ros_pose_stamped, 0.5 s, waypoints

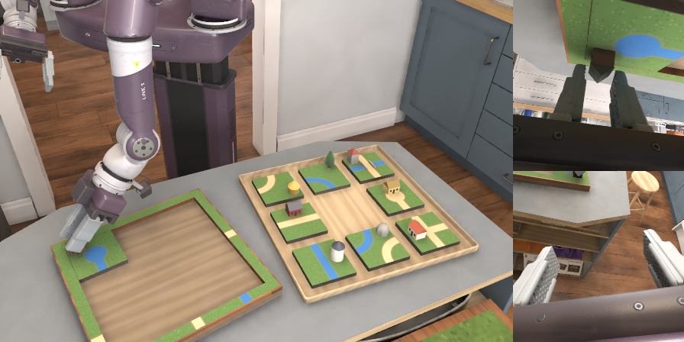R 288 -178 210, 70 51 -50, 71 -56 43, 94. L 538 101 59, 55 -41 -73, 59 81 0, 30. Base. Camera 993 633 688, -74 -28 -61, -35 94 0
right_pose: {position: {x: 0.2885, y: -0.1777, z: 0.2102}, orientation: {x: -0.727, y: -0.470, z: -0.500, w: 0.026}}
right_gripper: {position: 0.0940}
left_pose: {position: {x: 0.5376, y: 0.1010, z: 0.0585}, orientation: {x: 0.288, y: 0.884, z: -0.116, w: 0.350}}
left_gripper: {position: 0.0297}
base: {forward: 0.0000, left: 0.0000, turn_left: 0.000}

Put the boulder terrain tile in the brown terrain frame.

right_pose: {position: {x: 0.2882, y: -0.1775, z: 0.2103}, orientation: {x: -0.726, y: -0.470, z: -0.501, w: 0.025}}
left_pose: {position: {x: 0.5036, y: 0.1630, z: 0.0985}, orientation: {x: 0.183, y: 0.910, z: -0.077, w: 0.363}}
left_gripper: {position: 0.0333}
